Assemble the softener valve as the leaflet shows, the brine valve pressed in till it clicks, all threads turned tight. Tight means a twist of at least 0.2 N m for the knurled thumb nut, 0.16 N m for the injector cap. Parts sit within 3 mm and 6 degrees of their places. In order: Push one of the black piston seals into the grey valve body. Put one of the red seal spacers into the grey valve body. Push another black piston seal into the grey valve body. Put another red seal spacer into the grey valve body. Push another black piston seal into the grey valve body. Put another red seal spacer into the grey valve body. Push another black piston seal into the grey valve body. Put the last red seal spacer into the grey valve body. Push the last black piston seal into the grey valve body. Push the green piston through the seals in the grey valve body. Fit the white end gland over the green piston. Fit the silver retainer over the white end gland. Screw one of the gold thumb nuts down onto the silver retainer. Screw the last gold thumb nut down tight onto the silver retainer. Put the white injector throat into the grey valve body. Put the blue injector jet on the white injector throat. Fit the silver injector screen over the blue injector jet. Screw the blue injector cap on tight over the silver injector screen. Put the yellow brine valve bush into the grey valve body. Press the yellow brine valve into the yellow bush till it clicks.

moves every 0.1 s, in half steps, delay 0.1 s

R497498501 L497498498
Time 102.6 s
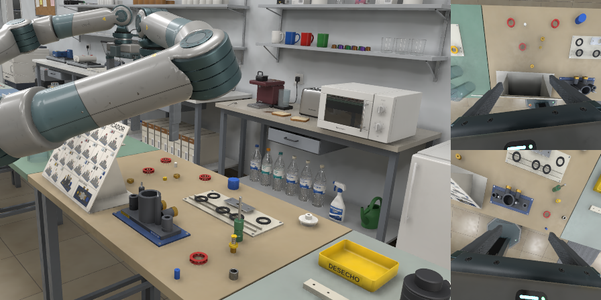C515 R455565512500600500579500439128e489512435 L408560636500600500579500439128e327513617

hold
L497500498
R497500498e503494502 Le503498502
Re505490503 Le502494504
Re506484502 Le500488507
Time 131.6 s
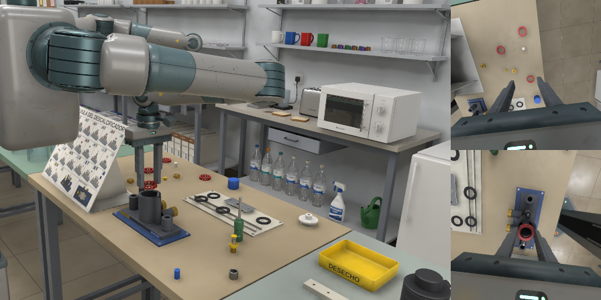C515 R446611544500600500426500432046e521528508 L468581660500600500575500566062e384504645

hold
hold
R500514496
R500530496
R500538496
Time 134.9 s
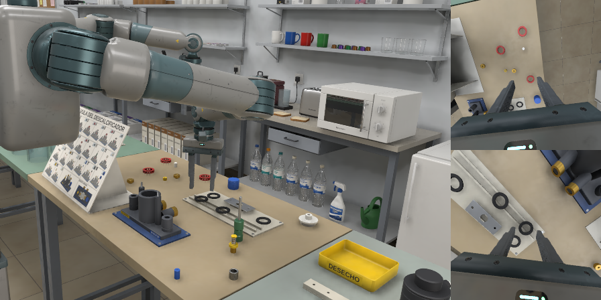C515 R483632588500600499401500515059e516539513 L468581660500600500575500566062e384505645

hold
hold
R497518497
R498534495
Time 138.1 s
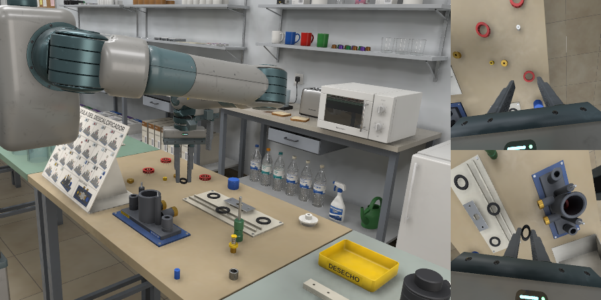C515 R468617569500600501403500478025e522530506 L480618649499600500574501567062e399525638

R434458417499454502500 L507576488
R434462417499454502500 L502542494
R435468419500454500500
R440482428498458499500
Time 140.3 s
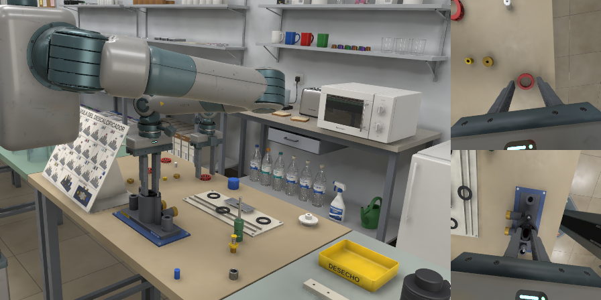C515 R447618543500600500426500432025e521532507 L484641648500600499574501568062e407540630

hold
L499498497500500500477
hold
hold
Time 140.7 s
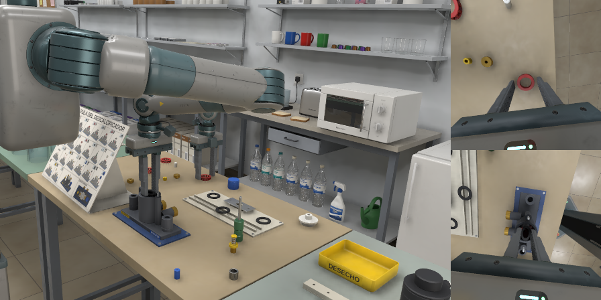C515 R447618543500600500426500432025e521532507 L484642648500600500574500568051e407541630

hold
hold
L496498498500500500491
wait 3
R498500499500500500525
hold
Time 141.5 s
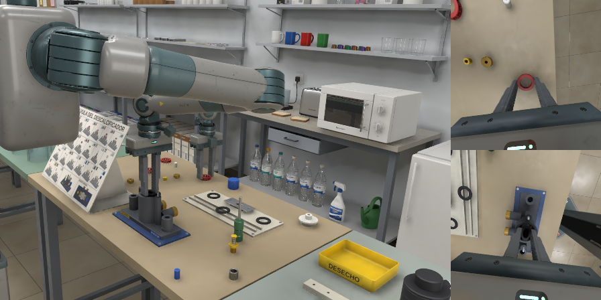C515 R447618543500600500426500432025e521532507 L484642648500600499574500568046e407541630

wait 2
R499498497
R498492499 L499498497
R498488499500500500460
R498486499500500500460
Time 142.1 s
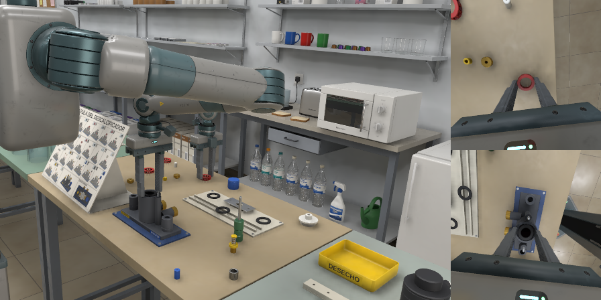C515 R447618543500600500426500432050e521532507 L484642648500600499574500568046e407541630

R499492497500500500478
hold
R499500497
R498512499
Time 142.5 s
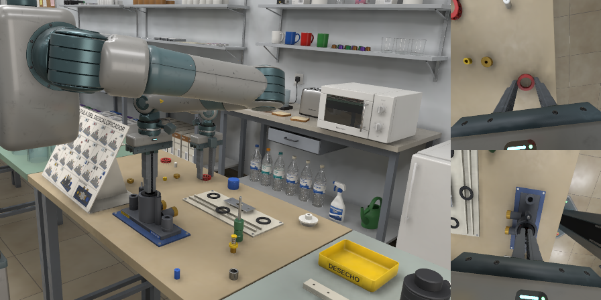C515 R447616543500600500426500432006e521531507 L484642648500600499574501568046e407541630

R498524499
R498534499
R499534497
R499528497
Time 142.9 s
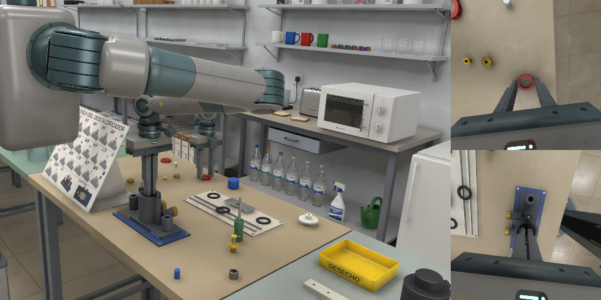C515 R447619544500600500426500432006e520533507 L484642648500600499574501568046e407541630

hold
R499508497
hold
hold
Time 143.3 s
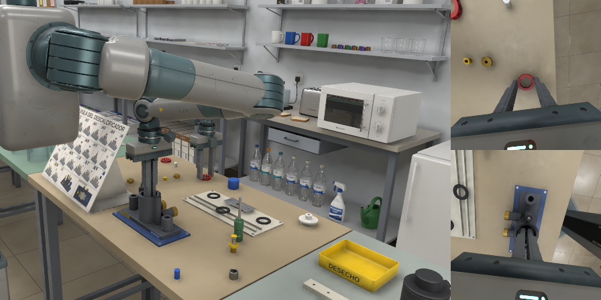C515 R447622544500600500426500432006e520536507 L484642648500600499574501568046e407541630

R499518497
R499532497e496518498
R499546497e494526498
R499548497
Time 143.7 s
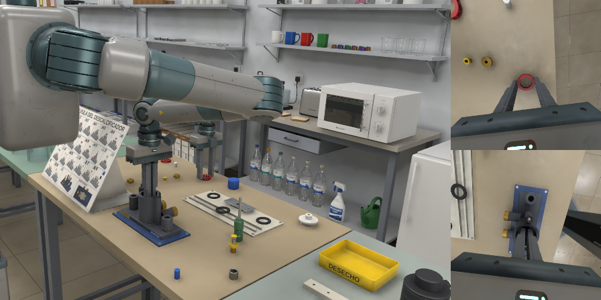C515 R447625544500600500426500432006e520537507 L484642648500600499574500568046e407541630

R499544497
R499536497
R499530497
R499528497
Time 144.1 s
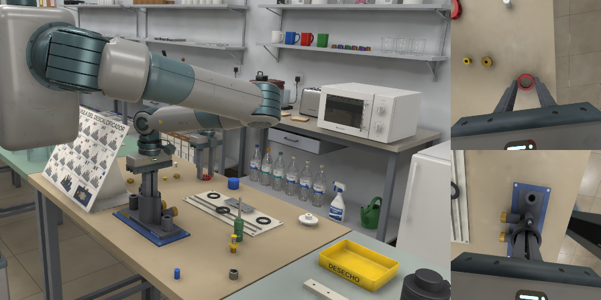C515 R447632544500600500426500432006e519541506 L484642648500600499574500568046e407541630

R499526497
R499524497
R499522497
hold
